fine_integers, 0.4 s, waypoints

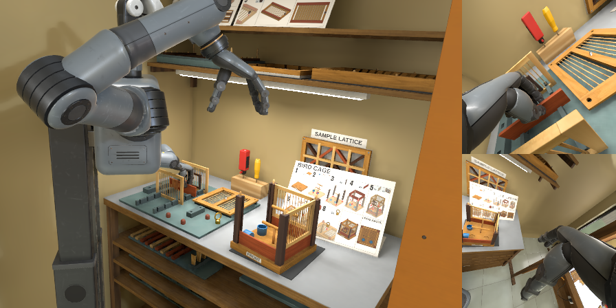R 301 -241 1441, 0 0 -100, 100 0 0, 96, tips 17 -13 122, 29 106 123, 6 107 125, -18 107 121. L 282 612 908, 10 7 -99, -78 -61 -12, 1, tips 17 -39 123, 24 -56 125, 6 -56 124, -13 -35 62. Camera 94 -1092 1588, 22 93 -29, 98 -21 6
30082,-24120,144059,-22214,-22215,5,9600,1685,-1273,12193,2906,10600,12348,560,10703,12460,-1797,10682,12107,28171,61246,90754,-27229,13323,-908,70,1683,-3853,12293,2428,-5587,12487,560,-5558,12393,-1276,-3544,6250

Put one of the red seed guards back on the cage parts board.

30069,-24159,144054,-22197,-22232,8,9600,1682,-1267,12195,2905,10594,12350,560,10697,12462,-1797,10677,12109,28195,61237,89965,-27272,13209,-882,46,2174,-6893,10799,2327,-3924,11722,560,-4174,11595,-1295,-3534,6248
